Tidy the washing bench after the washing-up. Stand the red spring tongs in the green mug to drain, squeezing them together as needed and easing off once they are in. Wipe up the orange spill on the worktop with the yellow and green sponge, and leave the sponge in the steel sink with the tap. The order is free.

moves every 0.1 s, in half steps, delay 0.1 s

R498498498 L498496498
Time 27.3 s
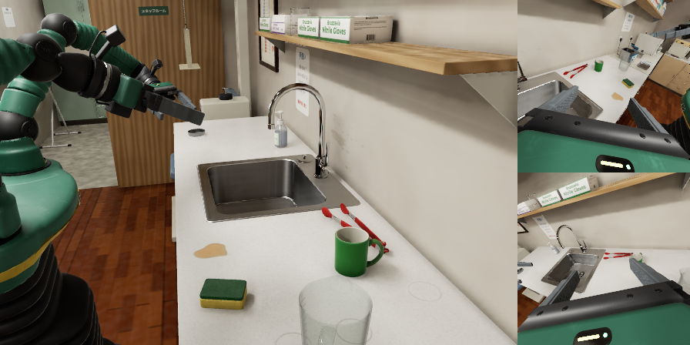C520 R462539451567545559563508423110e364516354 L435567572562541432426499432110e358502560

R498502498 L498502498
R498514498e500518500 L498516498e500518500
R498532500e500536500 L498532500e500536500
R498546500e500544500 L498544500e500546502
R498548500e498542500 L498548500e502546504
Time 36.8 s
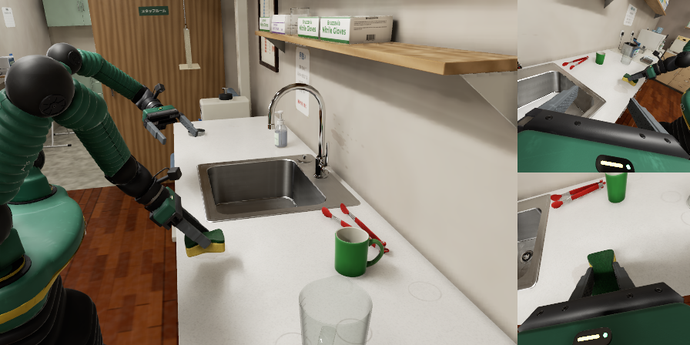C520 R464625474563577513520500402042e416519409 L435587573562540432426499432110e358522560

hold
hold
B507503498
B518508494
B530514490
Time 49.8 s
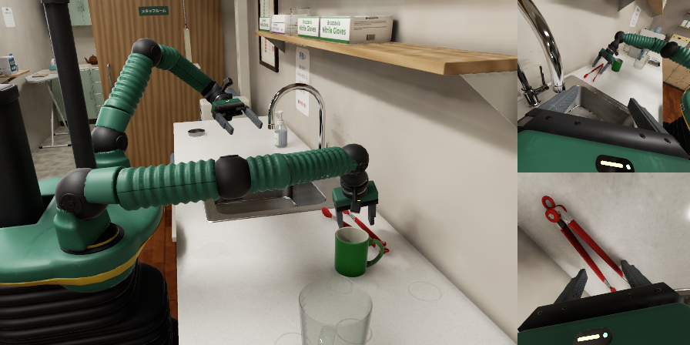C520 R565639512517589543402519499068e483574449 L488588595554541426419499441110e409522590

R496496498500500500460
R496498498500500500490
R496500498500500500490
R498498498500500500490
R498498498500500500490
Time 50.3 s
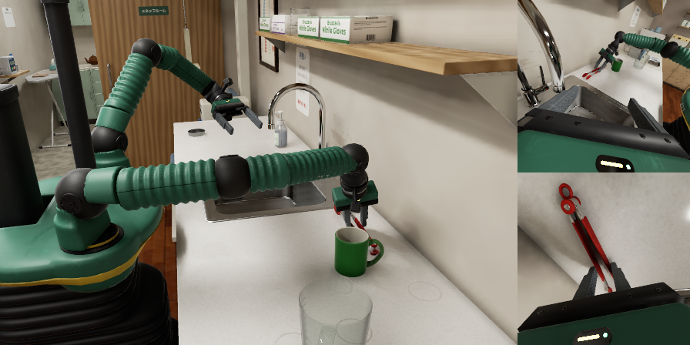C520 R565638512516589542402519498025e483574449 L488588595554541426419499441110e409522590

R498498500500500500487
hold
hold
hold
R496498498
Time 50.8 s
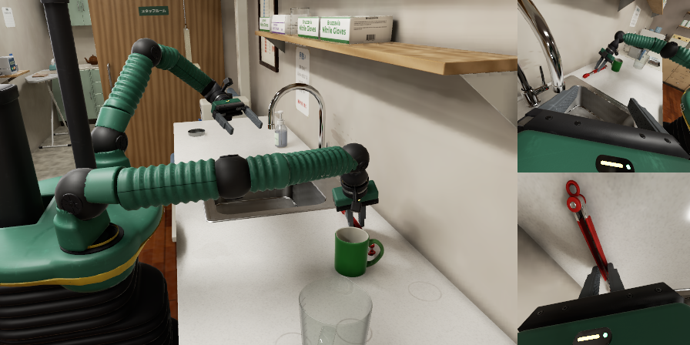C520 R565638512516589542402519498014e483574450 L488587595554541426419499441110e409522590

hold
hold
R498500498500502500497
R498500498500502500504
hold
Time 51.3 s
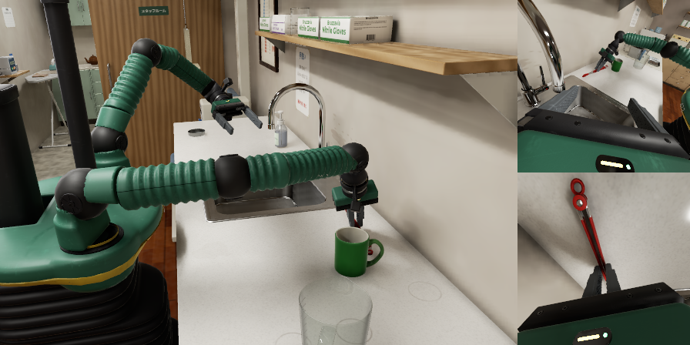C520 R565638512516589542402519498011e483574450 L488587595554541426419499441110e409522590

hold
R496486500
R492466501
R485432507
R477408506498498498500
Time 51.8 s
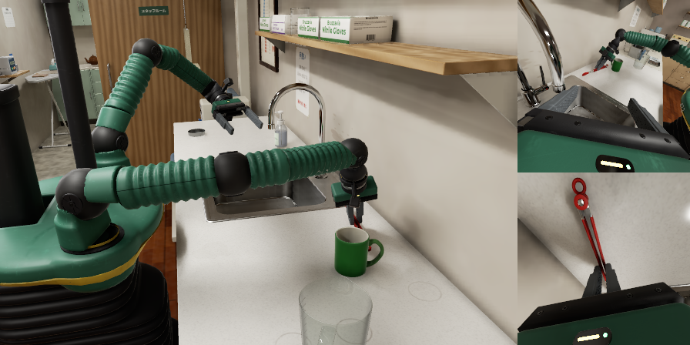C520 R565634513517589542402519498011e483572449 L488588595554541426419499441110e409522590

R476400496490494493500e490448495
R479406484483490491500
R486430473477486486500
R490452465473482484500
R495464460471482484500
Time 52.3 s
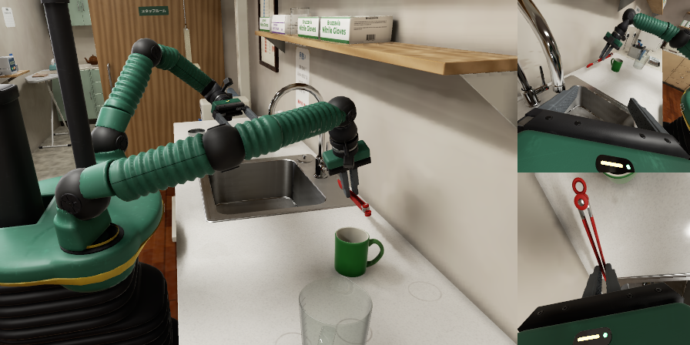C520 R560612510522593531405527487011e480557447 L488588595554540426419499441110e409522590

R495466458469484484500
R493466457469484482500
R491464457469484482500
R491464459471482482500
R491464459471482484500
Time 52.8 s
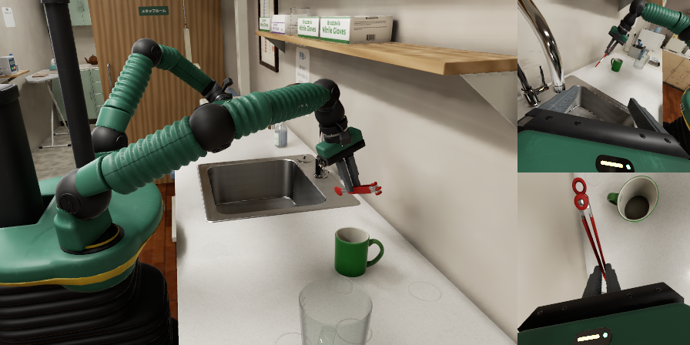C520 R559604499534594508414535464011e475546445 L488588595554540426419499441110e409522590

R489464459471484484500e481468489
R489464457469484484500e479470486
R489464459469484484500
R491464459471484482500
R489464461471482482500
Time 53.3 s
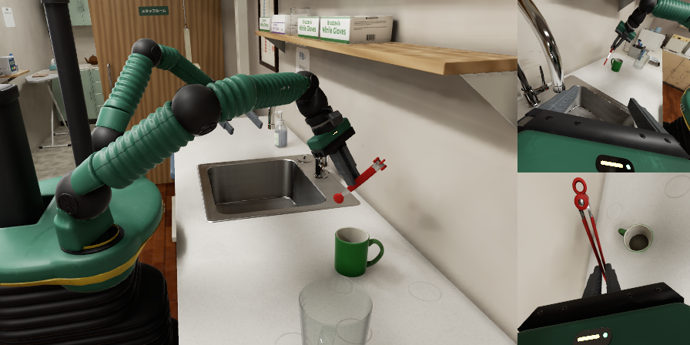C520 R557595489549587490427534441011e469536441 L488588595554540426419499441110e409522590

R487464459471484484500
R489462461471484484500
R489462459469484484500
R489462459469484484500e469470490
R489462461471484484500e467472488
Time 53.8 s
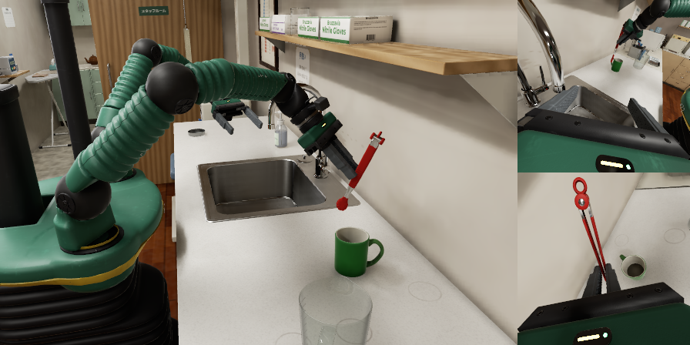C520 R555586479565573476443526422011e459525438 L488588595554540426419499441110e409522590

R489462463471484482500e463470489
R489462463471484482500
R487462463469484484500
R489464463469484484500
R490482465473484484500
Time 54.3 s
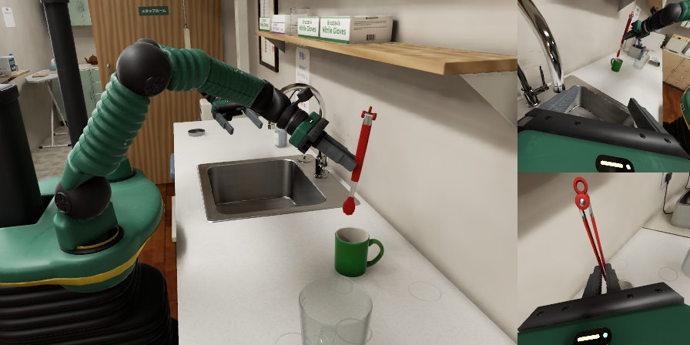C520 R552577470579553470459510409011e448517435 L488588595554541426419499441110e409522590

R490504471479488486500
R493516481486492493500
R497518492
R498510498
R496502498500500498500
